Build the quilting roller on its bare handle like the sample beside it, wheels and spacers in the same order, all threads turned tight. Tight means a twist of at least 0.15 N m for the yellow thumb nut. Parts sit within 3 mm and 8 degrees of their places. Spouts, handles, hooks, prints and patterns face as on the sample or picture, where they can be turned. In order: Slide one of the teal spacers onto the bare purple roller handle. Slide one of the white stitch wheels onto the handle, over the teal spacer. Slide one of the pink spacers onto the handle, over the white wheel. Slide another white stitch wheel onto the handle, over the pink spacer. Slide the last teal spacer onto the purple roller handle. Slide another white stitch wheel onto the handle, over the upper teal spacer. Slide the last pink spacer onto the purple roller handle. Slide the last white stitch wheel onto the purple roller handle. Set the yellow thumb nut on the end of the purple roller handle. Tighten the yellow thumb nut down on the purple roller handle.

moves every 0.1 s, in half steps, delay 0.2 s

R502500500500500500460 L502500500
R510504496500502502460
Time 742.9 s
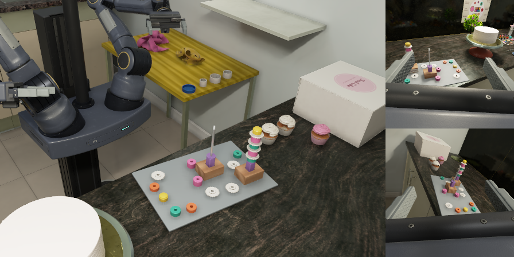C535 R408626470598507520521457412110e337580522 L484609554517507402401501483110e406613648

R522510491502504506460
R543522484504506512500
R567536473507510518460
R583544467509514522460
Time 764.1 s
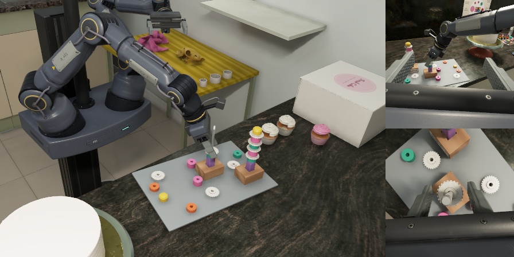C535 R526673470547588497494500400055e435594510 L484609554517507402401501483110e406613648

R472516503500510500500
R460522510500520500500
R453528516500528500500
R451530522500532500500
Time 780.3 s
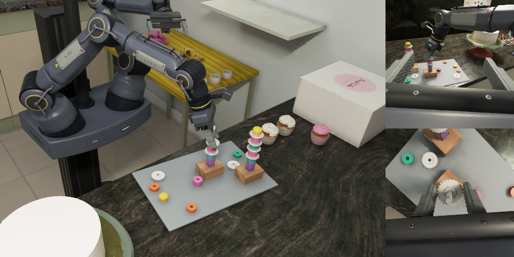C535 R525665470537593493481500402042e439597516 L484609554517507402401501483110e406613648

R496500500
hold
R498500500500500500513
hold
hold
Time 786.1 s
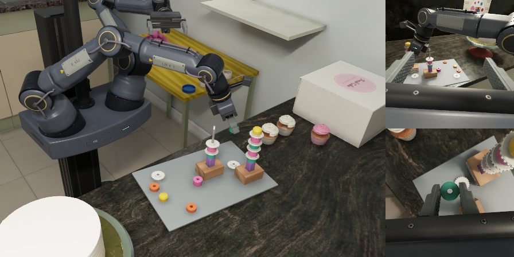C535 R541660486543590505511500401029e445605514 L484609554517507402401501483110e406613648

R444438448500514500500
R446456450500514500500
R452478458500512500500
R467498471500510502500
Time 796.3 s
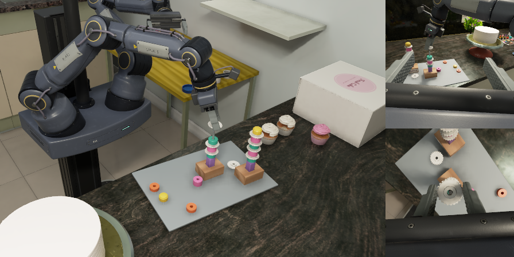C535 R525648470532595498494500400041e438597509 L484609554517507402401501483110e406613648

R498510500
R498508500500500494500
R496504500500500492500
hold
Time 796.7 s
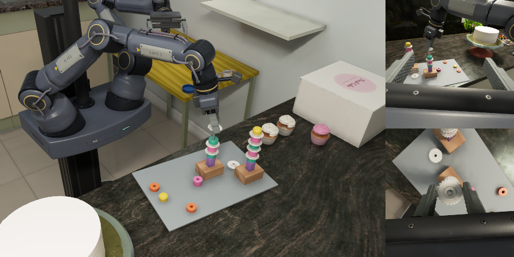C535 R526651470529596498494500400041e440599509 L484609554517507402401501483110e406613648

hold
hold
R496526500500500492500
R496550500500500488500
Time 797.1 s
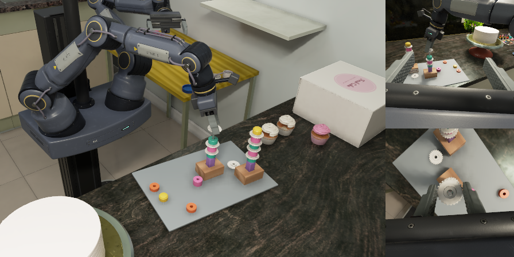C535 R525652470532595498494500400041e438597510 L484609554517507402401501483110e406613648

R496542500500500490500
R498520500
R498506500
hold
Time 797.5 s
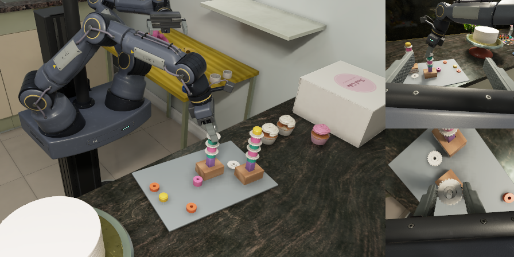C535 R525659470538592498494500400041e436595512 L484609554517507402401501483110e406613648

hold
R498500500500500500514
hold
hold
hold
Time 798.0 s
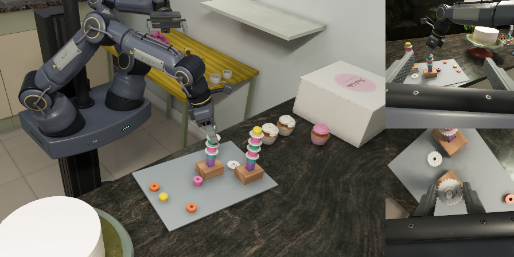C535 R525660470538592498494500400041e436595512 L484609554517507402401501483110e406613648

hold
hold
R492502500500498500500
R484508501500494500500
R470520497500486498500
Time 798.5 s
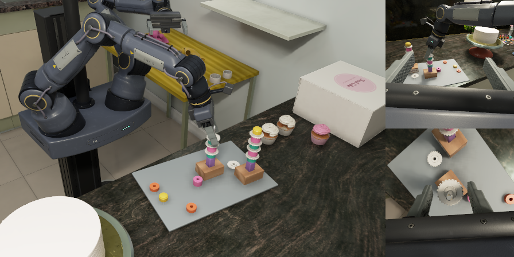C535 R525660470538592498495500400055e436595512 L484609554517507402401501483110e406613648

R458534492500476496500e477482487
R453544484500470496500e479486471
R461550475502468498500
R473554463502468498500
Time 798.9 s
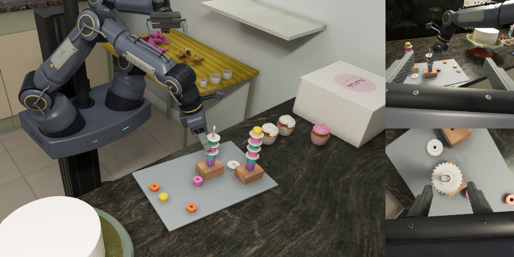C535 R519666469540592503508500400055e433592510 L484610554517507402401501483110e406613648

R484560455502468496500
R494558458500470496500
R501550466500474498500
R501540478500480498500
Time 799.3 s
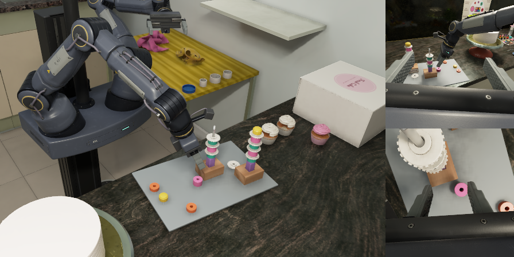C535 R514679461540591514532500405055e432594498 L484609554517507402401501483110e406613648

R500526488500486498500
R498516496
R498504500500498500500
hold
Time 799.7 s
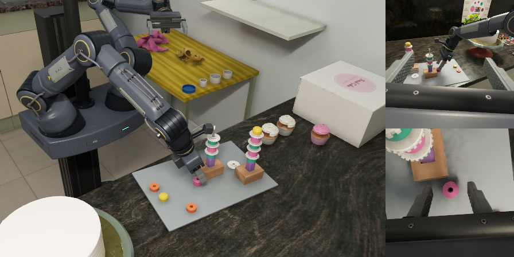C535 R514687457538590519544500410055e435601489 L484609554517507402401501483110e406613648

R498498500
hold
R498502500500500500486
R498506500
R500508500
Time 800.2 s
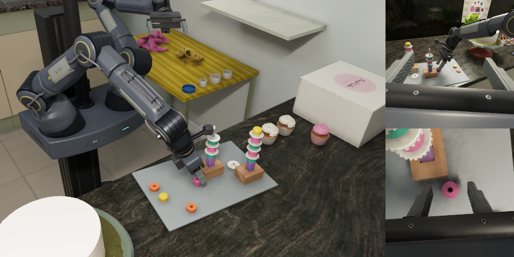C535 R514687457538590519545500411055e435601489 L484609554517507402401501483110e406613648

R498510502
R498510500
R498510500
R498510500
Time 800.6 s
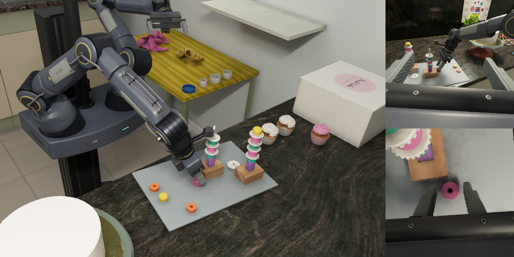C535 R515689457538590519545500411041e436602489 L484609554517507402401501483110e406613648

R498510500
R498508500
R498508500
R498510502
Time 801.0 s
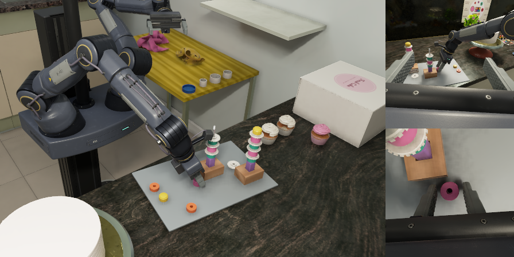C535 R515692457538590519545500411041e437603488 L484609554517507402401501483110e406613648

R498508502
hold
hold
R498498500500500498460
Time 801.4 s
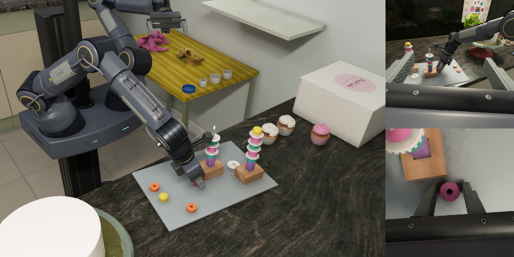C535 R515694457538590519545500411041e437604488 L484609554517507402401501483110e406613648

hold
R496498500500500500500
hold
hold
hold
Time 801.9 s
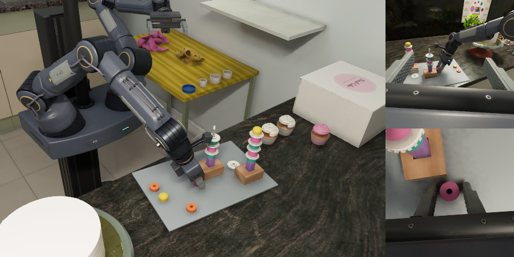C535 R515694457539590519545500411041e437604487 L484609554517507402401501483110e406613648

hold
R498488500500502500500
R498474500500504500500
R498448500500508500500
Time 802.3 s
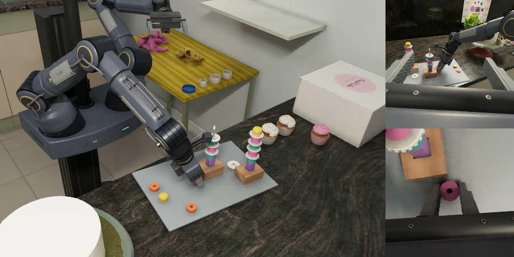C535 R514694457538590519545500410028e437604488 L484609554517507402401501483110e406613648

R496422500500514500500
R494406502500518500500
R494402504500522500500
R496400508500524500500
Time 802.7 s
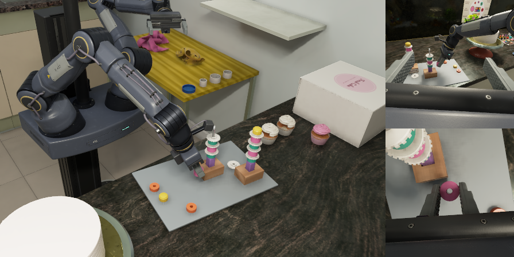C535 R514681457540590516537500407028e434599491 L484609554517507402401501483110e406613648

R498398512500524500500
R507402520500524500500
R513406526500526500500e494482548
R521424531500524500500
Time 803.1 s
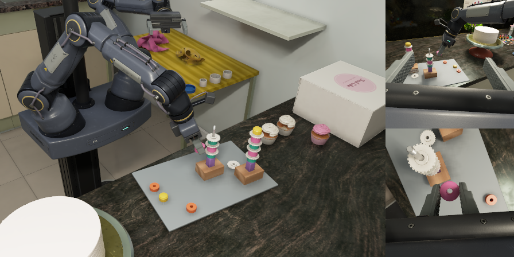C535 R514659459542590509520500402028e428591498 L484609554517507402401501483110e406613648

R529444537500522500500
R533468537500518500500
R531488531500516500500
R523504523500512500500
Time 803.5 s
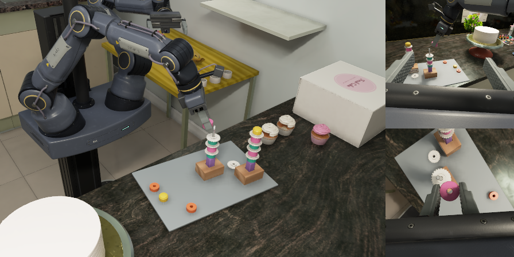C535 R520644466543590501502500400028e429589507 L484609554517507402401501483110e406613648

R512512512500506498500
R504512504500504498500
hold
hold
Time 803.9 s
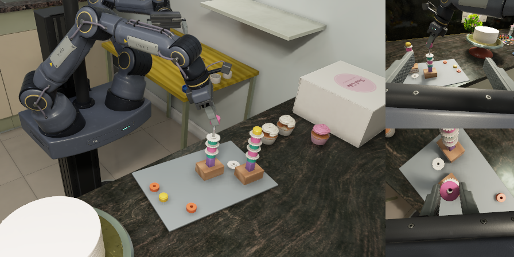C535 R525645470543590498495500400028e432591512 L484609554517507402401501483110e406613648

hold
R498502498500500502500
R498506498500500504500
R498510498500500508500
R498510498500500510500
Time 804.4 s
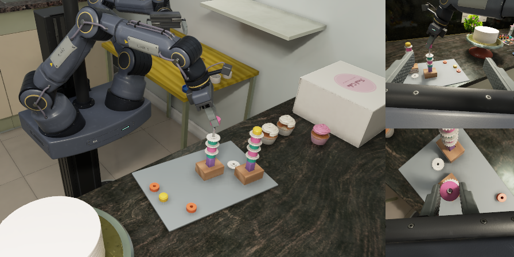C535 R525646470542591498494500400028e432591512 L484609554517507402401501483110e406613648

R498510498500500510500
R498510500500500508500
R498510500
R498510500
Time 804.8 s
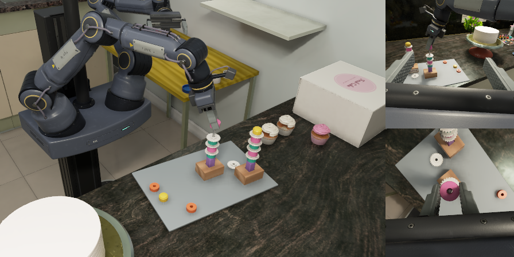C535 R525649470536593498494500400028e435594511 L484609554517507402401501483110e406613648

R498508500500500496500
R496508500500500494500
R496502500500500494500
hold
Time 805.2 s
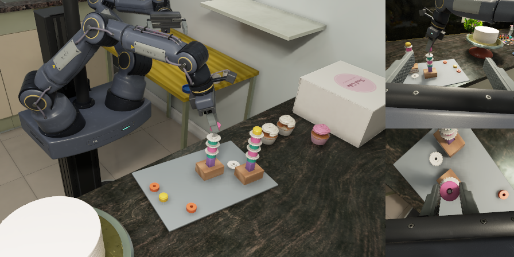C535 R525651470536593498494500400028e436595511 L484609554517507402401501483110e406613648

hold
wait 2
R496518500500500494500
R496534500500500488500
R496530500
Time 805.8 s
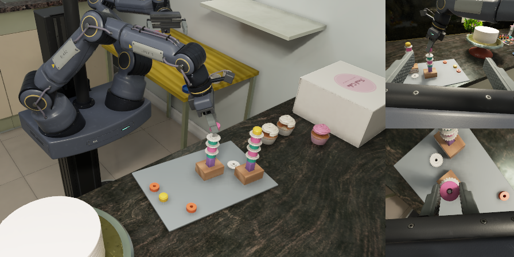C535 R525651470538592498494500400028e435594511 L484609554517507402401501483110e406613648

R498514500
R498506500
hold
hold
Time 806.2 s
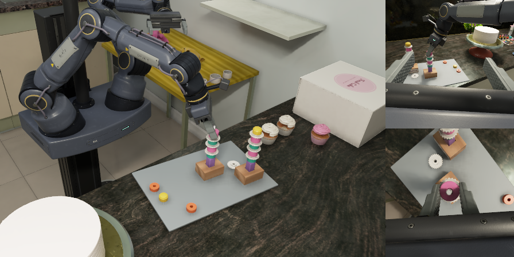C535 R525657470543590498494500400028e433592512 L484609554517507402401501483110e406613648

hold
R498502500500500500513 L498500500500500500460
L498498500500500500460
L498498498500500500460
hold
R498498498 L496500500500500500460
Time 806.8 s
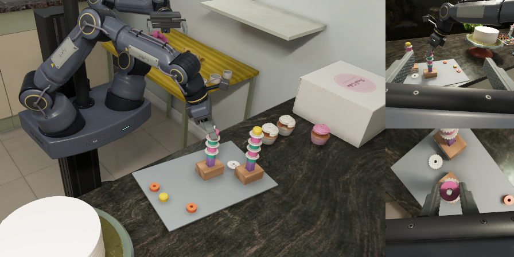C535 R525657470543590497494500400035e433592512 L484609554517507402401501483110e406613648

L496500500500500500461
hold
hold
hold
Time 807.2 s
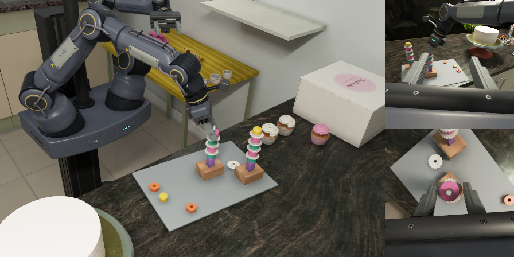C535 R525658470543590497494500400041e433592512 L484610554517507402401501483057e406613648

hold
R490494500 L502504494502500500500
R476488501 L509514484504500500500
R454476496 L521530467508498502500
R429462485500498498500 L536550449514498503500
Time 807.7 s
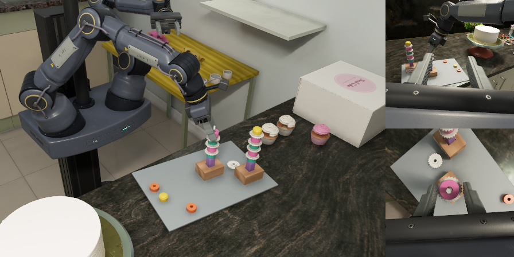C535 R523657470543590497494500400041e433592512 L485610553517508402401501483054e406612648

R417452469 L548564434520498505500
R416450457500498498500 L551570430522496505500
R418452447500496498500 L551572430522496505500
R422452441500496498500 L551570432522496505500
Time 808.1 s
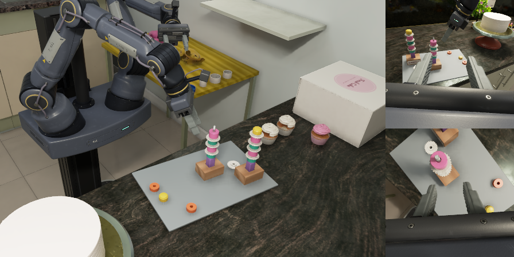C535 R509649466544590498495500400041e422583512 L494622541518520404402500482054e421601647

R421452435500498498500 L553570430524496505500
R425452435500498498500 L553568432524496505500
R425452435500498498500 L553570432524494505500
R425452435500498498500e465494475 L553570432524494505500
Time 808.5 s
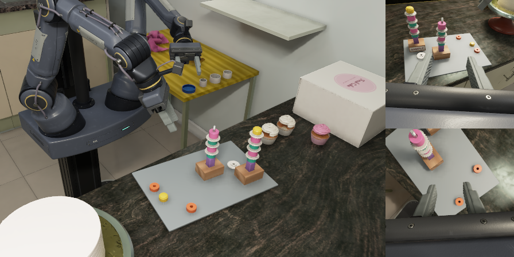C535 R492638453546589499497500400041e408577506 L506638526518537409402499480054e446585637

R430454439 L553568432524496505500
R438460446500498498500 L554566434524496505500
R450468458 L554566434524496505500
R467480473 L552564434524496505500
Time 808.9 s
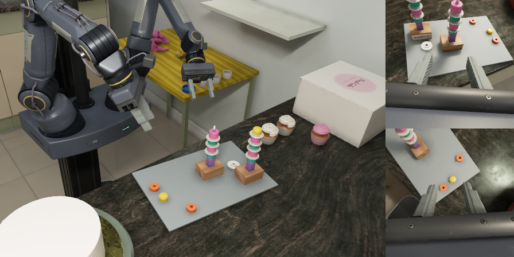C535 R477628439548588499499500400041e400575500 L518653511519554418403498477054e467576613

R481486487 L556566434524496505500
R492494496 L554566434524496505500
L554566436524496505500
L552564436522496505500
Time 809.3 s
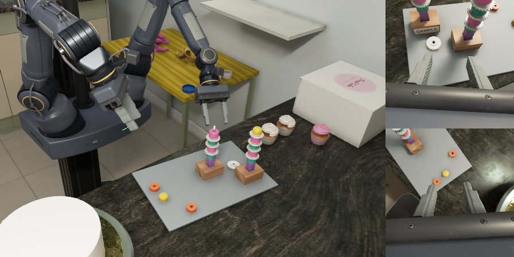C535 R471624433548588499499500400041e396575497 L530668496518569430403499474054e480576587

L550562440520496505500
L544560446520496503500
L533548463516496501500
L517534479510498502500
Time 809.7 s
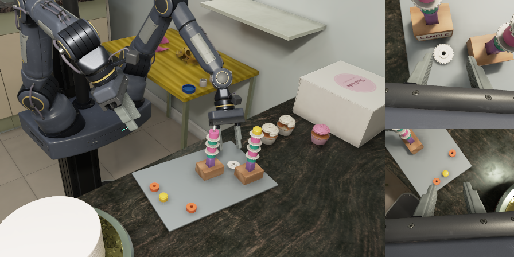C535 R471624433548588499499500400041e396575497 L542683482516581443404499471054e485585558

L508518494
L502508500
L500500502500500500500
hold
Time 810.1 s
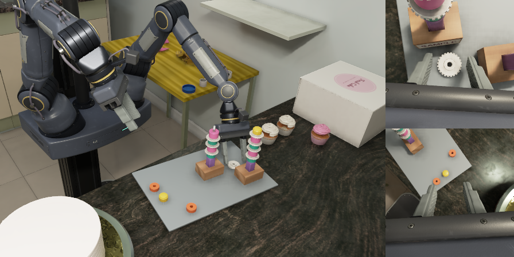C535 R471624433548588499499500400041e396575497 L545690478516585449405500470054e486592545

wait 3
R500500504 L498496502
hold
L498496502
hold
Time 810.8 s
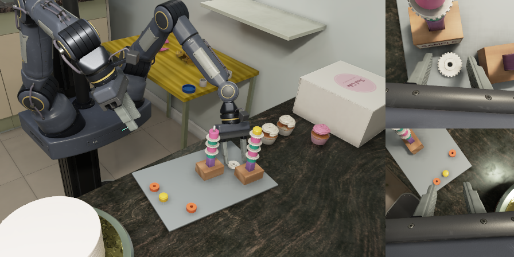C535 R471624433548588499499500400041e396575497 L545690478516585449404500470054e486592545

hold
L498508500
L498518500
L498518502
L496514502
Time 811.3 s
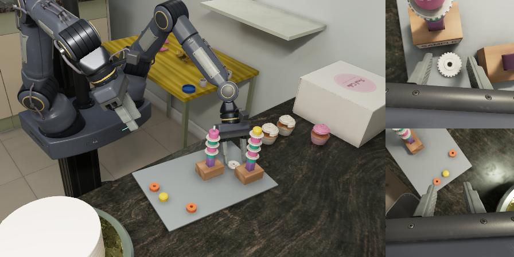C535 R471625433548588499499500400041e396575497 L545690478516585449404500470054e486592545

L498508502
hold
hold
hold
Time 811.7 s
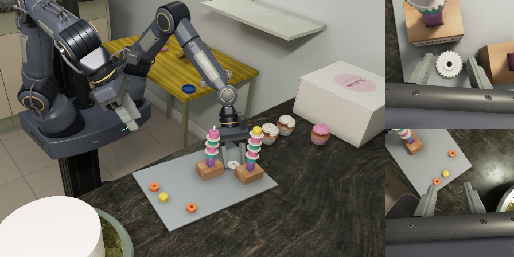C535 R471625433548588499499500400041e396575497 L545694478516585449404500470054e488594545

L498498502500500500460
L498498502500500500460
L498498502500500500460
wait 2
L498498500500500500460
L500498500500500500490
